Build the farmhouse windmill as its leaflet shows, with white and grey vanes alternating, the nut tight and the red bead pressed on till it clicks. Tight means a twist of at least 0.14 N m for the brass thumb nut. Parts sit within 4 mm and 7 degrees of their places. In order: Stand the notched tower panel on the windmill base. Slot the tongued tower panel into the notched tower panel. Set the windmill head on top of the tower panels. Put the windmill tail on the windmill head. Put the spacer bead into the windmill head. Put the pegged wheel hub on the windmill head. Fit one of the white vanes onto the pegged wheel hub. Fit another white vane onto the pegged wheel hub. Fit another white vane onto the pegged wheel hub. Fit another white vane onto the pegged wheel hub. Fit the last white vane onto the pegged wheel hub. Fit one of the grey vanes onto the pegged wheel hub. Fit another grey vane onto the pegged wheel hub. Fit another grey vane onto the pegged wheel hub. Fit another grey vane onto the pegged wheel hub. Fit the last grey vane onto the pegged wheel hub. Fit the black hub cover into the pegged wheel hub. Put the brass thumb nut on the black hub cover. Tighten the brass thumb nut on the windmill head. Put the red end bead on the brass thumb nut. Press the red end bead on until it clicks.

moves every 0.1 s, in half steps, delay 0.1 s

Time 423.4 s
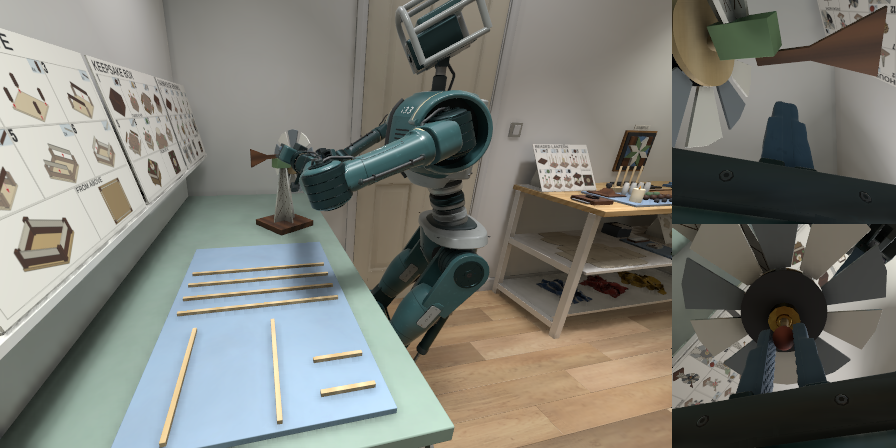C521 R468553556433497426566451442018e565516620 L453538517443487581426464443000e494540398

L503582474521468445500
R500498500 L494560492515476460500
L475526521
L467506531502496496500
L473500527
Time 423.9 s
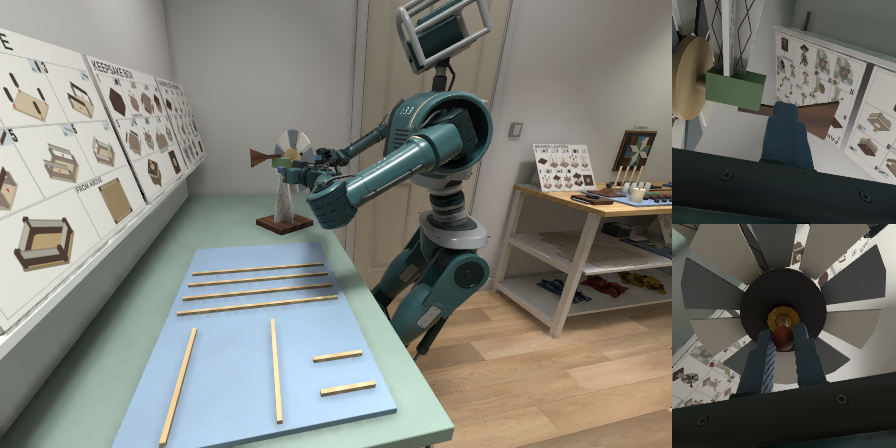C521 R468553556433497426566451442018e565516620 L449553516426498568432497426000e497551403

L484498514
L494498506
hold
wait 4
R500500498
hold
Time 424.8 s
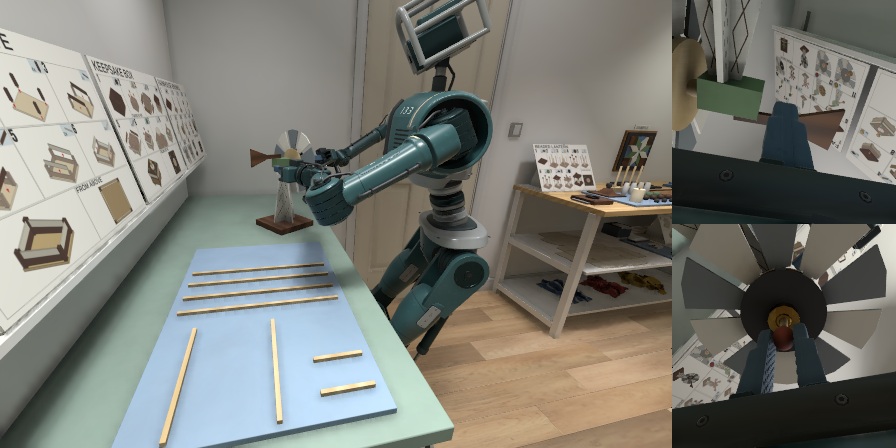C521 R468553556433497426566451442018e565516620 L447553519426498567433497426000e495551407

hold
R498500498498500502500 L494500504
R494500494494500504500 L490498512
R492500492 L485494520498502500500
R492500490498500502500 L483492524
